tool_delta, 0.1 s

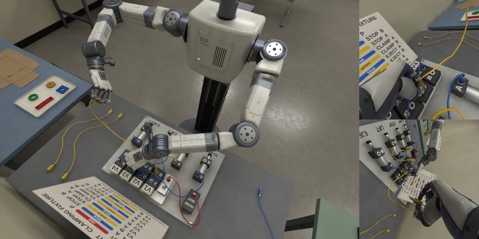R -335 639 520, -42 72 -55, 80 0 -60, 3, tips 17 33 107, 19 57 107, 7 45 63, -10 43 56, -22 42 51. L -183 824 343, -17 95 26, 90 4 43, 3, tips 14 -31 124, 16 -53 125, 7 -45 62, -10 -43 56, -22 -42 51. Base. Camera 897, 3 82 57, 100 -3 0

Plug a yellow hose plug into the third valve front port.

R499500502500500500497t500506497i501492495m500500500r500500500l501499501 L495501510499500500497t505469487i506531483m500500501r500501500l500500500 B500500500
